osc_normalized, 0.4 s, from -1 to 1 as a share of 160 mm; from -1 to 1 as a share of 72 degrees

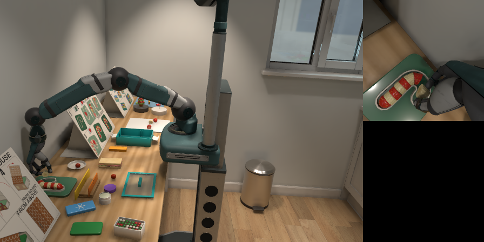R 594 284 930, -60 -8 -80, 79 10 -61, 2, tips 16 43 124, 16 77 108, 6 44 75. Base. Camera 31 1397 1621, 2 -93 -36, -100 -5 6

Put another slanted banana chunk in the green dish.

[0.020, 0.024, -0.008, 0.000, 0.000, 0.017, 1.00, 0.000, 0.000, 0.000, 0.000, 0.000, 0.000, 0.000, 0.000, 0.000, 0.000, 0.000, 0.000]
